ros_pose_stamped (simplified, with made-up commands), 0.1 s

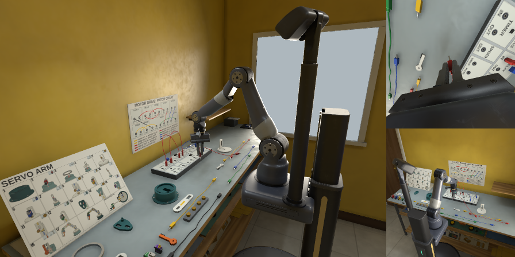R 480 -37 104, -3 3 -100, 77 64 0, 11. Base. Camera -106 1036 606, 49 -83 -27, -87 -50 -3
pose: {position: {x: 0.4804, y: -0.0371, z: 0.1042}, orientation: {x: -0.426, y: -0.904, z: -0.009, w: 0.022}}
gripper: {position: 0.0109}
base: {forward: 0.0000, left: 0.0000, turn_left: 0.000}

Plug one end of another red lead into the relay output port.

pose: {position: {x: 0.5273, y: -0.0320, z: 0.1045}, orientation: {x: -0.357, y: -0.931, z: 0.028, w: -0.072}}
gripper: {position: 0.0000}
base: {forward: 0.0000, left: 0.0002, turn_left: 0.000}
